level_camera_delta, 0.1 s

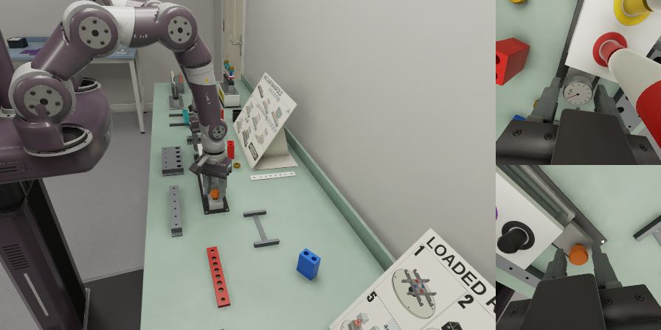R -80 579 762, 0 100 0, 94 -1 -34, 40. L -153 577 1058, 0 100 0, -92 0 -40, 53. Base. Camera 1436, 2 53 85, 100 -4 0

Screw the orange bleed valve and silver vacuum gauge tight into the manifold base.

R500500500500449500500 L500500500500446500500 B500500500
